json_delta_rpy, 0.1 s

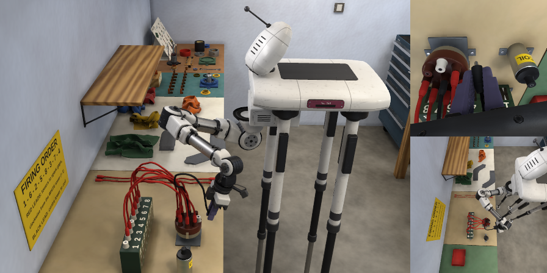R 386 403 180, 32 5 -95, -23 97 -3, 13. Base. Camera 344 1630 1202, 4 -87 -49, -100 -5 0

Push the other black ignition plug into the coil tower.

{"arm": {"position": {"x": 9.8, "y": 19.2, "z": 3.6}, "rotation": {"roll": 0.7, "pitch": -2.9, "yaw": -3.1}, "grip": 0.00}}
